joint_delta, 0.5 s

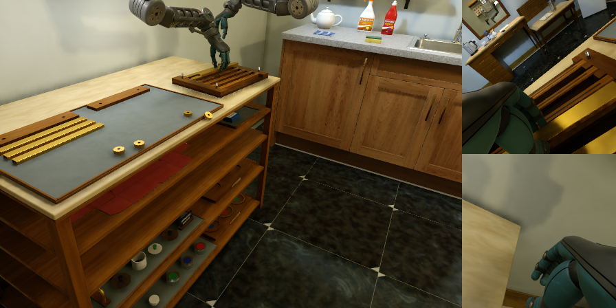R joints -31 16 3 126 11 -58 8, 364 -292 974, 0 0 -100, 100 0 0, 26, tips 15 27 124, 24 67 125, 6 67 125, -10 40 66. L joints 20 4 -78 83 -122 86 84, 153 -100 886, 1 -1 -100, 98 22 0, 17, tips 14 -31 125, 23 -63 125, 6 -63 125, -10 -43 55. Torso joints 580. Base. Camera -983 887 1295, 62 -60 -50, -67 -74 5

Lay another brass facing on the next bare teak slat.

R500500500500501500500501i500500500m500499500r500500499 L499500497494498493491485t502486496i499506498m500507497r500500500 B500500500
